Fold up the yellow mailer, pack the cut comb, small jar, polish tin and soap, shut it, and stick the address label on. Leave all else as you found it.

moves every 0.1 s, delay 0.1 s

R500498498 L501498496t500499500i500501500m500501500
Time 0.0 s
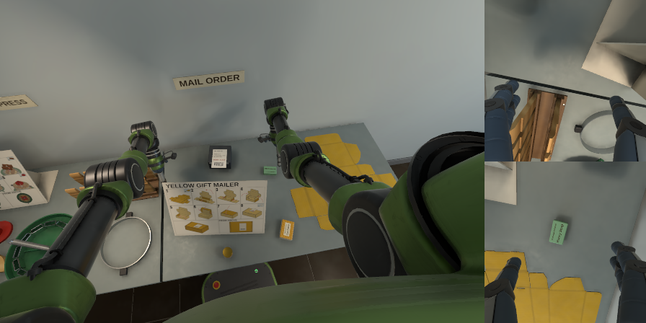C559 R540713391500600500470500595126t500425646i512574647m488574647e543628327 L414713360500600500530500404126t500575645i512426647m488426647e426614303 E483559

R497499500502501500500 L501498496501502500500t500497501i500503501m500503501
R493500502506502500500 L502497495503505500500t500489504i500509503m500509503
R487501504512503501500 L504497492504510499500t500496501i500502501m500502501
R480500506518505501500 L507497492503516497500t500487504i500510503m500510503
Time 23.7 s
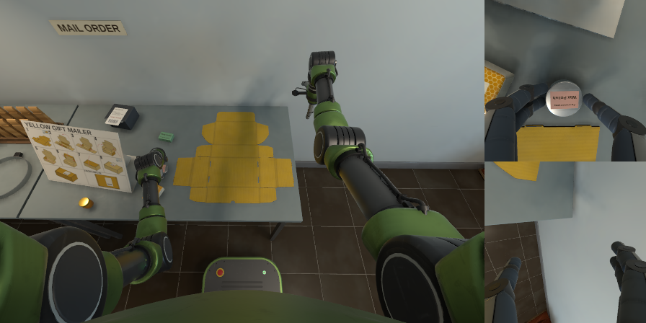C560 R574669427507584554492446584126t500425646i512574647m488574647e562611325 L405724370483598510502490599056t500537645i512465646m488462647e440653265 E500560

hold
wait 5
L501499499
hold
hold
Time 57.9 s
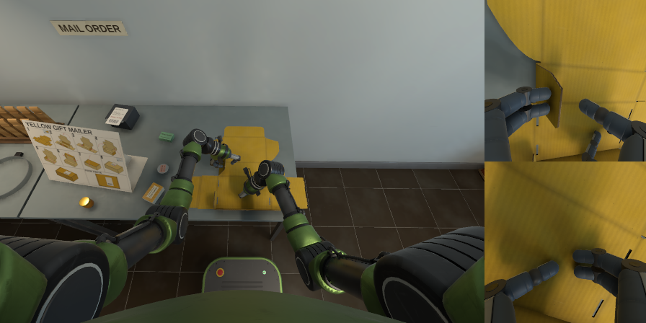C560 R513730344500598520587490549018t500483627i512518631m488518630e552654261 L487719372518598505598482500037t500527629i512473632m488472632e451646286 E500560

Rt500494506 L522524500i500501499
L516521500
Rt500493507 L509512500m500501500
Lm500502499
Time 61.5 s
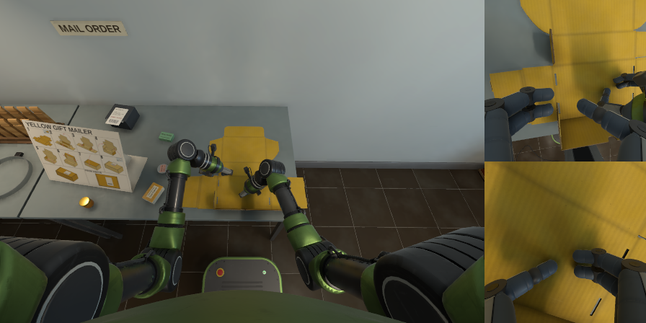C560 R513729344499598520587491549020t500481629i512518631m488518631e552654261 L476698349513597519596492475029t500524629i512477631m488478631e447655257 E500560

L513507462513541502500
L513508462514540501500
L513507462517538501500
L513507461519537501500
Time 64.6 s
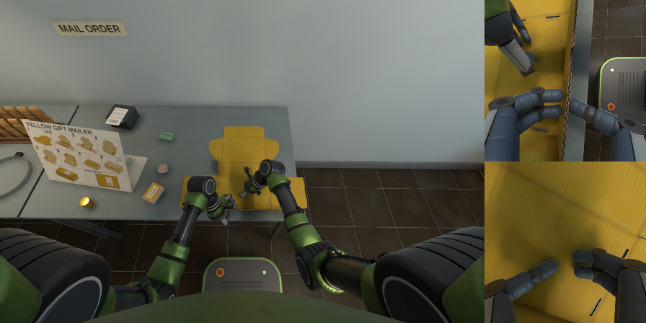C560 R513729344499598520587491549020t500481629i512518631m488518631e552654261 L490719318541588524499527404002t500509627i512490629m488490629e444655240 E500560

Lt500491495i500506497m500507497
Lt500484488i500512493m500512493
Li500512493m500512493
L500500501499500500500t500485489i500514493m500514492
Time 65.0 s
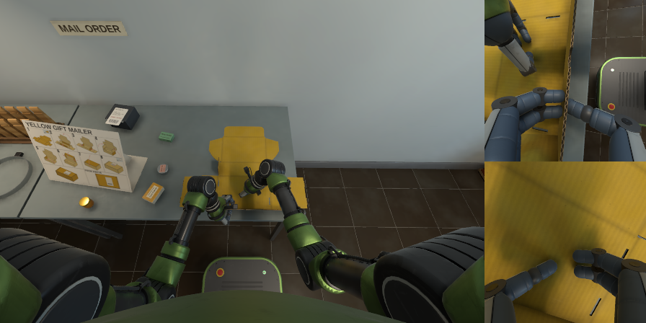C560 R513729344499598520587491549020t500481629i512518631m488518631e552654261 L490719318541588524499527404000t500506626i512491628m488491629e444655239 E500560

L500500502
L500500504i500514492
L500500508500500500500m500514492
Rt500485507i500501500m500501500 L500501512
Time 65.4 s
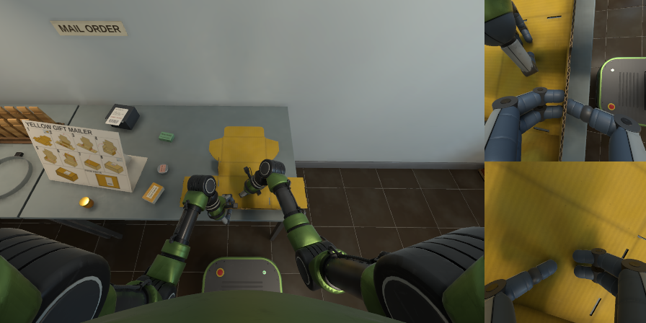C560 R513729344499598520587491549020t500481629i512518631m488518631e552654261 L490718319541588524499526404000t500506626i512492629m488492629e444655240 E500560

R500506498501501499500t500484507 L500503513
R500499498501503499500t500482507i500504500m500504500 L500505511499500500500
R501482498500507500500t500481506
R503464498500512501500t500482504i500503500 L499505504
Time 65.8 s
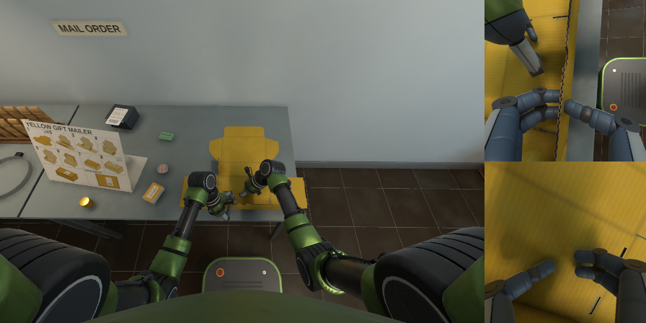C560 R514728344500598521588490547028t500475632i512520631m488520631e552654260 L490718322541588524500526403000t500505625i512491629m488493628e445655243 E500560

R510449498501516503500t500493500i500503500m500503500 Lt500487492
R519445494501519504500t500497500i500503499m500503499
R531450488500522506500t500509498i500498498m500498498
R542458482499524507500t500506495i500504500m500504500
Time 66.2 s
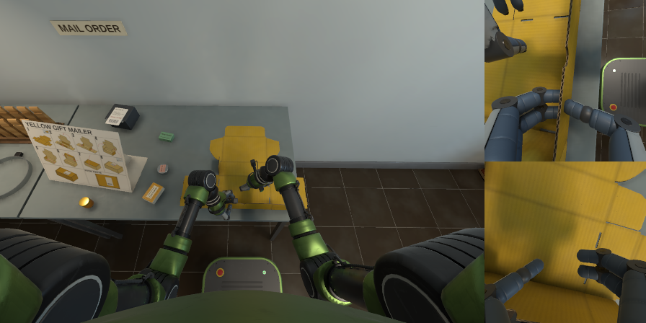C560 R519710342499598521596495526043t500463635i512523630m488523630e555655251 L490718323541588523500526403000t500505625i512491629m488493628e445655244 E500560

R548467476499523507500
R550474471499520506500t500501496i500505501m500505501
R547487463497513505500t500502498
R543499456496507504500 Li500515491
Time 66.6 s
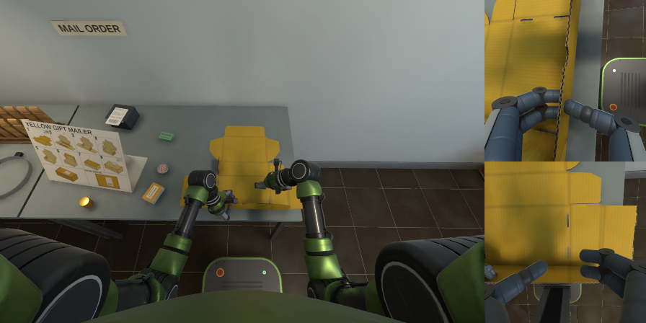C560 R536700333496598520600504502041t500469629i512527631m488527631e556655237 L490718323541588523500526403000t500505625i512491629m488493628e445655244 E500560

R540510453495502503500t500502500i500501500
R538517456494500503500
R536528466494499504500
R532538476494499505500 Lt500488493
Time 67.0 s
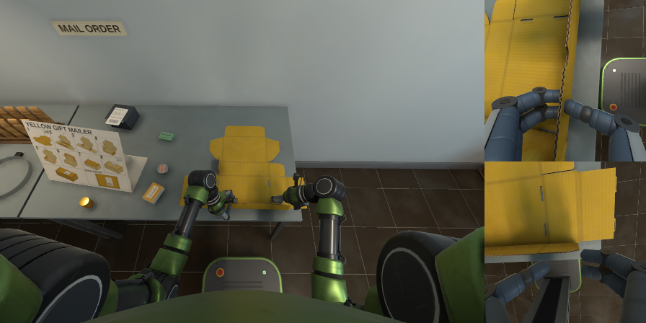C560 R550705318491599514600509500040t500471629i512528631m488527631e551653227 L490718323541588523500526403000t500505625i512491628m488493628e445655245 E500560

R524546486495499505500
R516547494
R511540505498500501500
R508530515
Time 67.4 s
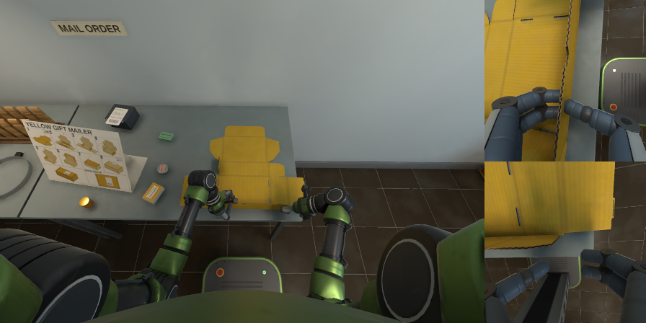C560 R556721314486599509599514500040t500471629i512528631m488527631e550654231 L490718323541588523500526403000t500505625i512491628m488493628e445655244 E500560

R506517527
R502507536
R493501540500500500500
R484499539 Lt500488494i500516490m500513492
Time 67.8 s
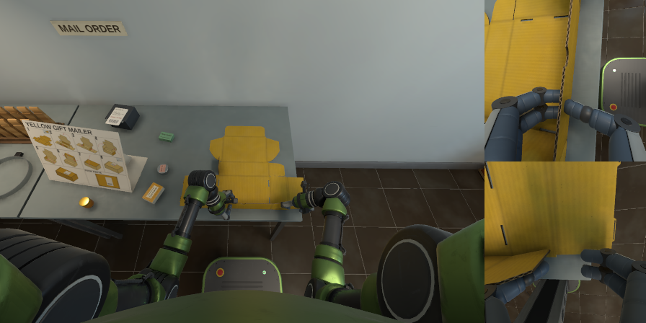C560 R557725325487599509599514500040t500471629i512528631m488527631e554655241 L490718323541588523500526403000t500505625i512491629m488493628e445655244 E500560

R473499532
R466499524
R460500513
R458500502
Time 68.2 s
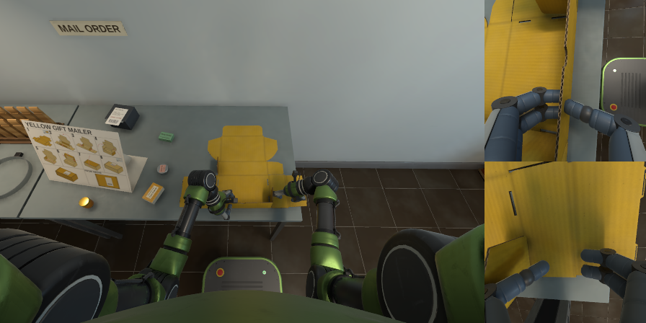C560 R547725335486599509599514500040t500471629i512528631m488527631e556655247 L490718323541588523500526403000t500506625i512491629m488493628e445655244 E500560

R460500488
R464499479
R473499476
R482499478
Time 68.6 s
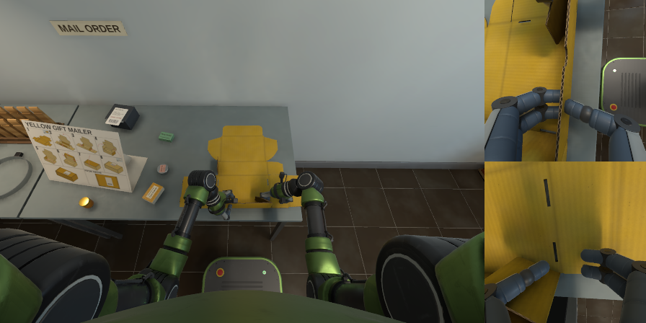C560 R535725330487599508599514500040t500471629i512528631m488527631e556655242 L490718323541588523500526403000t500506625i512491629m488493628e445655244 E500560

R491500485
hold
L500505501
hold
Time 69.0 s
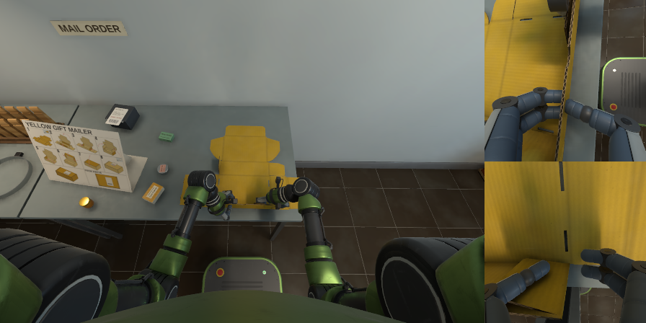C560 R532725326486599509599514499039t500472629i512528631m488527631e556655237 L490718323541588524500526403000t500506625i512492628m488493628e445655244 E500560

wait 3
Rt500499500
hold
R501500502t500498501
R504500507
R512501516501500499500
R521501524501501499500t500499500 Lt500489494i500515489m500513491
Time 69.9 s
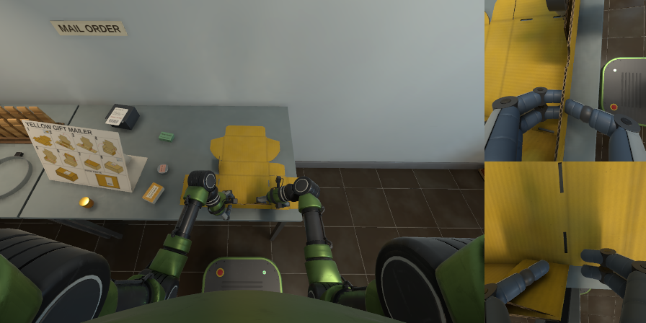C560 R533725327486599508599514499041t500470630i512528631m488527631e556655238 L490718323541588524500526404000t500506625i512492628m488493628e445655244 E500560

R533501524500502500500
R542500521t500499499i500501500m500502500
R544498521500500503500
R538495525501499505500i500502500m500502500 L500505498
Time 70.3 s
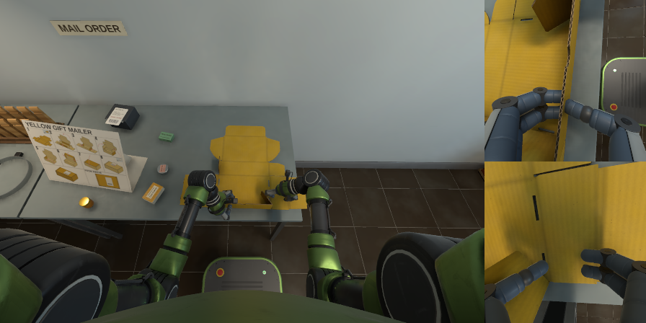C560 R545725335486599509599514498042t500469630i512528631m488528631e556655245 L490718323541588524500526403000t500506625i512492628m488493628e445655244 E500560

R526491538501499510500 L499504496500501500500
R514489550501499513500t500499500i500502500m500502500 L499502493501501500500
R506488558502499515500i500502500 L498494493503501500500
R503490559502499515500t500498500i500502500m500502500 L498485493506499499500
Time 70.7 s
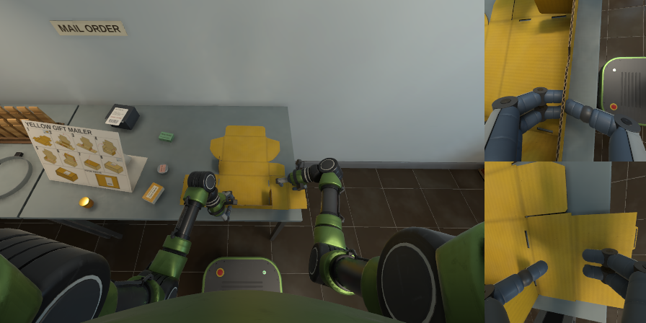C560 R553722349473596510596527499045t500469629i512530631m488530631e560654260 L490718322541588524499527404000t500506625i512492628m488493628e445655243 E500560

R500499553503498514500 L499472494508497497500
R499507545504499512500 L499464494509496496500
R499513533504499509500 L499466495508496496500
R499514522503500506500 L499473497507496497500
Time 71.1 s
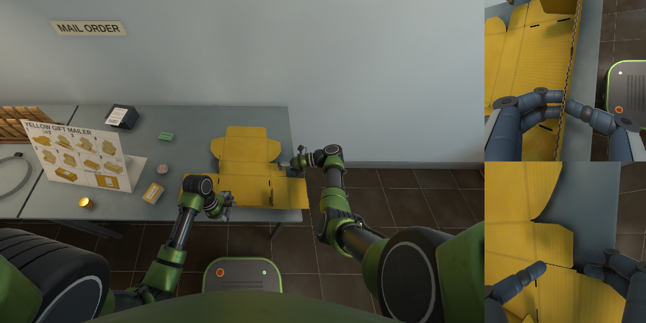C560 R553723368456589513590544502048t500467629i512532631m488531631e569645286 L489708319543584534504536407000t500506626i512493628m488493628e443654233 E500560

R499510512 L500484498
R499505504501500501500
R499501500
hold
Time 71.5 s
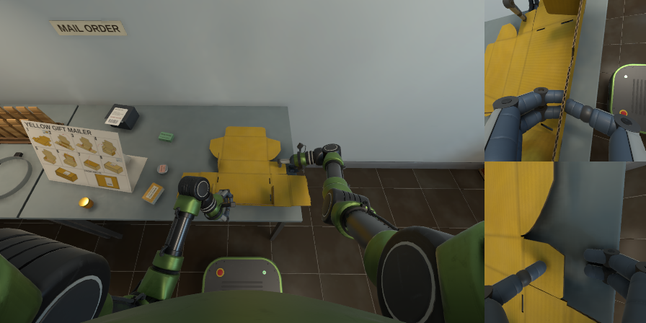C560 R552726372454588514589546503048t500467629i512532631m488532631e571641293 L489704319543582538506539408000t500506626i512493628m488492628e442654230 E500560

R499499499500500500500
hold
hold
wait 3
R499499498 L499499498
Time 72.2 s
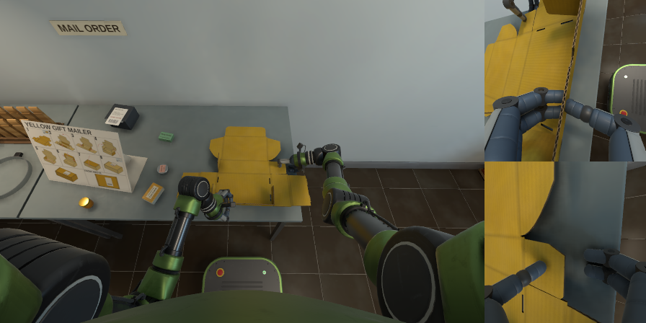C560 R552726372454588514589546503048t500467629i512532631m488532631e571641293 L489704319543582538506539408000t500506626i512493628m488492628e442654230 E500560

hold
hold
hold
R494499499
R487499499 L500500499
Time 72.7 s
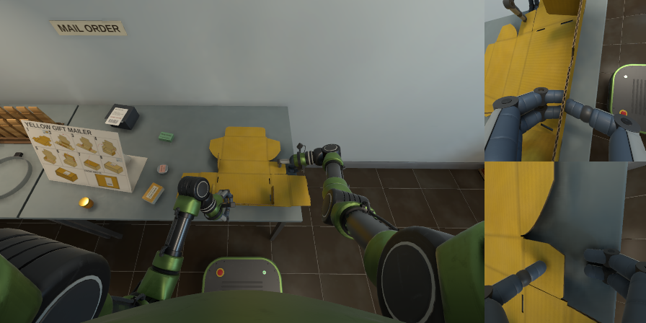C560 R552726371454588514589546503048t500467629i512532631m488532631e571641293 L489704319543582538506539408000t500506626i512493628m488492628e442654230 E500560

R478499499 L500504497
R474499498 L500509495
R479499494 L500519492
R488499491 L501528489
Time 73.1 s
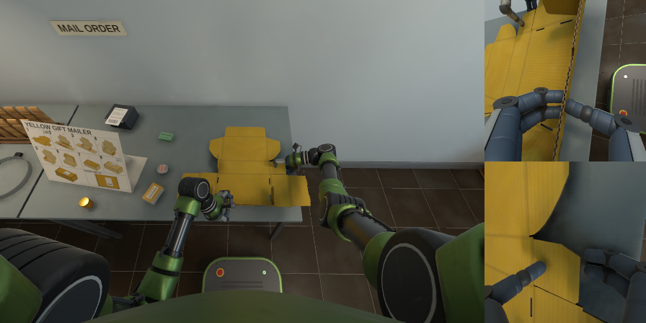C560 R545726371454588514589546503048t500467629i512532631m488532631e567643290 L489706318543582538506540408000t500506626i512493628m488492628e441654229 E500560

R496499489 L501532488
R499499491 L501530490t500491496i500511493m500511493
R500499494 L501521494t500497499i500504498m500504498
R500499497 L500513497t500501500i500499500m500499500
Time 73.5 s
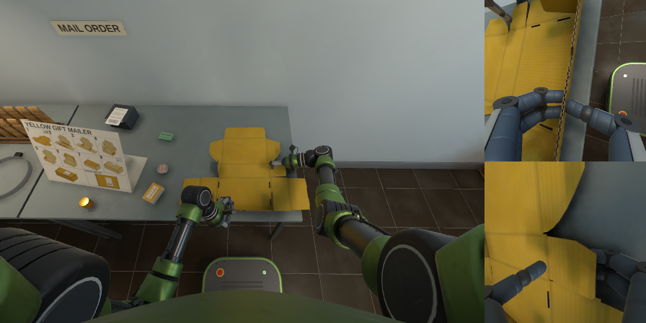C560 R543725368454588514589546503048t500467629i512532631m488532631e566646286 L490716315544582538506540408000t500507626i512493628m488492629e441653227 E500560

L500505499t500502500i500498500m500498500
Lt500500499i500500499m500501499
L499498499t500501499i500500499m500500499
L499493499t500506500i500494500m500495500
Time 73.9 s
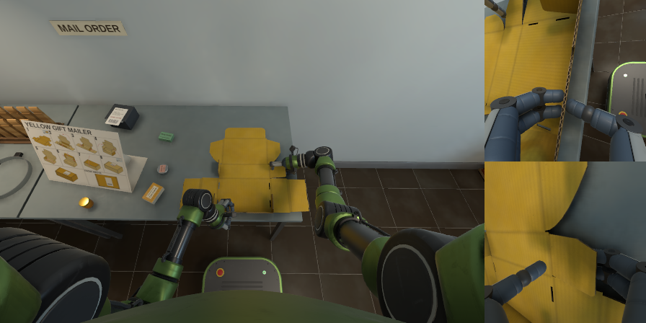C560 R543725368454588514589546503048t500467629i512532631m488532631e566646286 L490718315544582538506540408001t500508626i512491629m488490629e441653227 E500560

L500481499t500510502i500491501m500491501
L500469499500499500500t500510503i500492502
L501464503499495502500t500506502
L502466509497489505500t500502502
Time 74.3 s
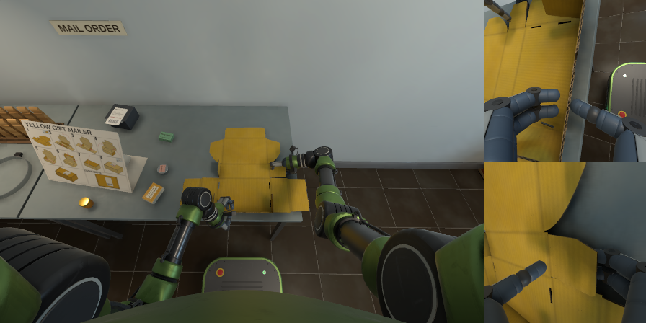C560 R543725368454588514589546503048t500467629i512532631m488532631e566646286 L490713315543582538507540408016t500517628i512484629m488484630e440653227 E500560

L505477521493479510500m500500501
L507488530491471514500
L508500536489466515500
L507509536488464512500
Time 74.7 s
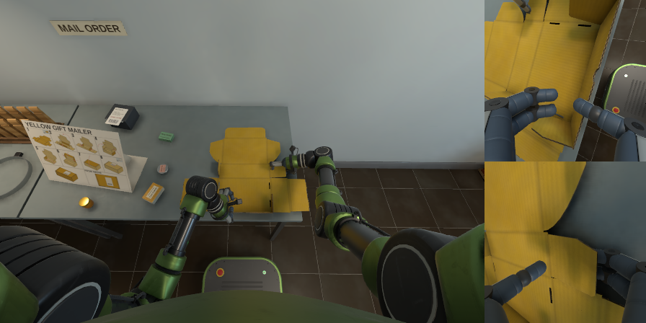C560 R543725368454588514589546503048t500467629i512532631m488532631e566646286 L491704321526588540522535409020t500519630i512482630m488482631e442654234 E500560

Ri500499499 L505524532487462505500
Rt500501500m500499500 L503537528487461498500
R499497498m500499500 L501547523488462493500
R498494499t500500501 L500550520490465491500
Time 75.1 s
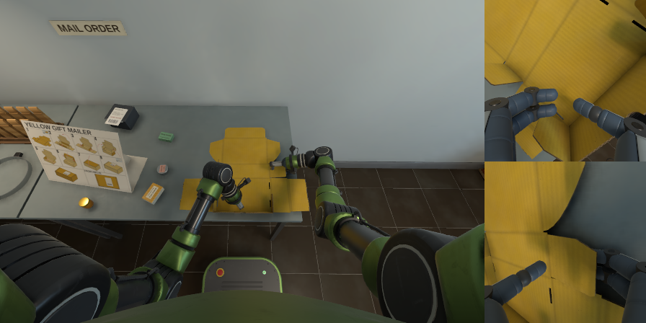C560 R543725368454588514589546503047t500467629i512532630m488531631e566646285 L492713334500596530563523425020t500519630i512482630m488482631e448655251 E500560

R493486499499500497500t500503499i500498500m500498499 L499545514493473492500
R488478500498501494500t500508497i500494499m500494498 L499536509496482495500
R478474500497501489500t500515493i500489496m500490496 L498524504498491497500
R470475501496502486500t500514493i500488496m500489496 L499515501
